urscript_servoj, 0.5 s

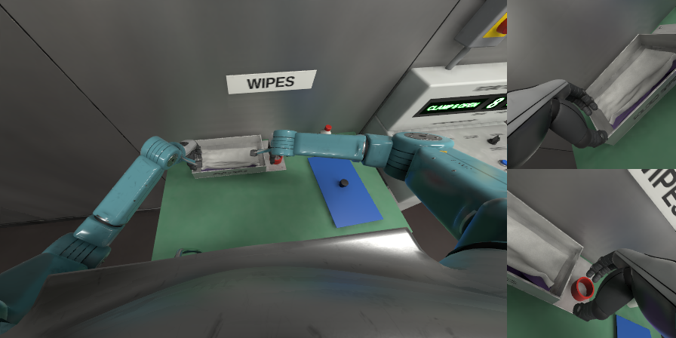R joints 59 31 -88 96 21 -74 88, 494 -133 112, 1 1 -100, 98 -19 1, 53, tips 15 12 124, 24 80 125, 7 80 125. L joints 24 25 -36 101 14 -72 32, 489 169 121, 0 0 -100, -99 11 0, 41, tips 15 -19 124, 24 -75 125, 7 -75 125. Torso joints 465. Base. Head -7 58. Camera 94 -8 667, 52 -6 -85, -12 -99 0
servoj([1.0252, 0.5370, -1.5338, 1.6752, 0.3736, -1.2847, 1.5391]) # right
rq_move(114) # right
set_thumb([0.015, 0.012, 0.124]) # right
set_index([0.024, 0.080, 0.125]) # right
set_middle([0.007, 0.080, 0.125]) # right
servoj([0.4158, 0.4383, -0.6200, 1.7655, 0.2462, -1.2504, 0.5627]) # left
rq_move(147) # left
set_thumb([0.015, -0.019, 0.124]) # left
set_index([0.024, -0.075, 0.125]) # left
set_middle([0.007, -0.075, 0.125]) # left
set_torso([0.465])
set_base([0.000, 0.000, 0.0000])
set_head([-0.1216, 1.0179])

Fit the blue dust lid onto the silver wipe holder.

servoj([0.9653, 0.8470, -1.4934, 1.9411, 0.3636, -1.4017, 1.7171]) # right
rq_move(117) # right
set_thumb([0.015, 0.013, 0.124]) # right
set_middle([0.006, 0.080, 0.125]) # right
servoj([0.2913, 0.6605, -0.5568, 2.0756, 0.3992, -1.2813, 0.5232]) # left
set_index([0.024, -0.074, 0.125]) # left
set_head([-0.1186, 1.0175])
